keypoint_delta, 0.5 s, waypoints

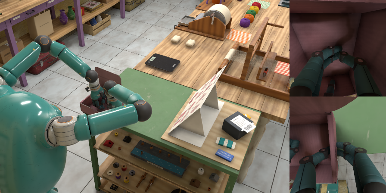R -132 1173 1265, 11 98 18, 85 0 -52, 6, tips 0 -20 143, 12 3 145, -12 3 145. L -232 1191 1351, 17 98 5, 56 -14 81, 0, tips 0 0 141, 12 3 143, -12 0 144. Base. Camera 2057, 1 63 77, 100 -2 0

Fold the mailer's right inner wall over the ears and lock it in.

R498501503495499501503499496t500501500i500501500m500501500 L498512499497501497497500497t500479486i500514492m500517490 B500500500
